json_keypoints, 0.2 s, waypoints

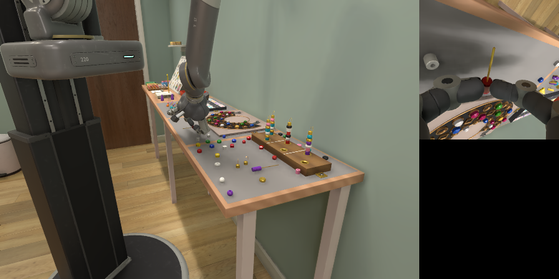R 166 368 844, -41 48 -78, -85 12 51, 5, tips 0 -18 158, 30 112 168, 0 11 160, -30 111 168. Base. Camera 693 -368 1138, -49 79 -36, 86 51 -3
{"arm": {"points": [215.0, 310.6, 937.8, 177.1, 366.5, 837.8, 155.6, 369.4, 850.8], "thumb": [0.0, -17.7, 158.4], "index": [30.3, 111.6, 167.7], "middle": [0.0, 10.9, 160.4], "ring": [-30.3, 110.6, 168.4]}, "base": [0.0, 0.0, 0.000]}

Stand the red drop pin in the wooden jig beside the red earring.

{"arm": {"points": [226.6, 303.8, 943.0, 185.8, 359.5, 844.3, 170.9, 365.8, 856.1], "thumb": [0.0, -14.8, 157.4], "index": [30.3, 116.9, 163.3], "middle": [0.0, 7.3, 158.2], "ring": [-30.3, 116.8, 163.3]}, "base": [0.0, 0.0, 0.001]}
